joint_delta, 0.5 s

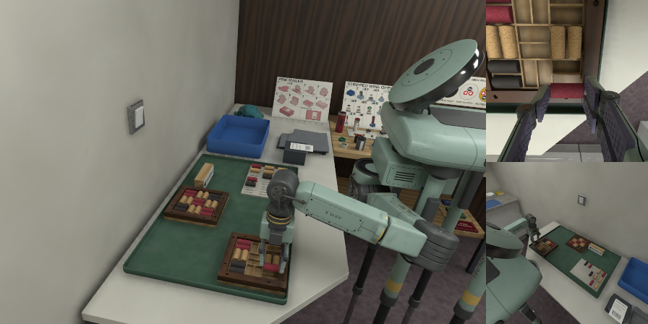R joints -106 103 72 112 71 101 80, 515 315 88, 0 0 -100, -100 0 0, 43. Torso joints 546. Base. Camera 515 989 741, 13 -88 -46, -98 -18 6

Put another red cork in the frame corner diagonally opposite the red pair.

R498483523517524483495496 B500500500
